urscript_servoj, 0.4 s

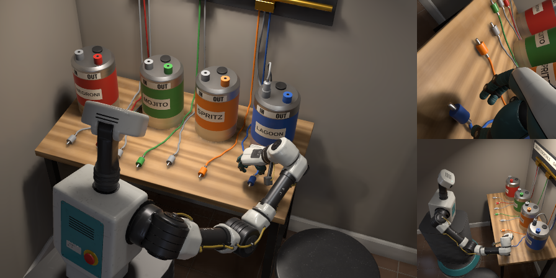R joints 56 17 69 -124 101 79, 621 -156 791, 36 8 -93, -19 98 1, 40, tips 15 19 124, 24 74 126, 6 74 125, -10 40 66, -21 39 60. Torso joints 180. Base. Camera -631 -712 2242, 62 37 -69, 53 -85 3
servoj([0.9692, 0.2892, 1.1964, -2.1692, 1.7668, 1.3750])
rq_move(149)
set_thumb([0.015, 0.019, 0.124])
set_index([0.024, 0.074, 0.126])
set_middle([0.006, 0.074, 0.125])
set_ring([-0.010, 0.040, 0.066])
set_little([-0.021, 0.039, 0.060])
set_torso([0.180])
set_base([0.000, 0.000, 0.0000])

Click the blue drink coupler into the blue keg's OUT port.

servoj([0.9449, 0.2761, 1.1398, -2.1995, 1.7104, 1.3274])
rq_move(156)
set_thumb([0.015, 0.022, 0.124])
set_index([0.024, 0.071, 0.126])
set_middle([0.006, 0.072, 0.125])
set_ring([-0.010, 0.041, 0.066])
